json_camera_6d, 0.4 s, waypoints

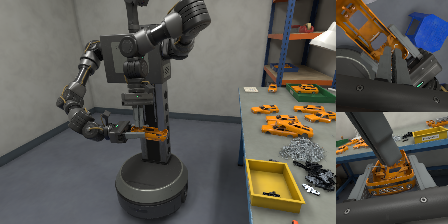R -93 76 754, 99 -3 -16, -13 36 -92, 55. L -113 47 744, 3 99 10, -89 7 -45, 4. Camera 424, -5 -93 -36
{"right": {"position": [-0.093, 0.076, 0.754], "rotation": [-0.087, -0.931, -0.356, -0.134, 0.365, -0.921], "gripper": 0.055}, "left": {"position": [-0.113, 0.047, 0.744], "rotation": [0.455, 0.076, -0.887, -0.890, 0.074, -0.450], "gripper": 0.004}}

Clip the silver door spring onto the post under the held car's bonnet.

{"right": {"position": [-0.093, 0.076, 0.754], "rotation": [-0.087, -0.930, -0.356, -0.134, 0.365, -0.921], "gripper": 0.045}, "left": {"position": [-0.114, 0.059, 0.747], "rotation": [0.462, 0.061, -0.885, -0.886, 0.077, -0.457], "gripper": 0.000}}
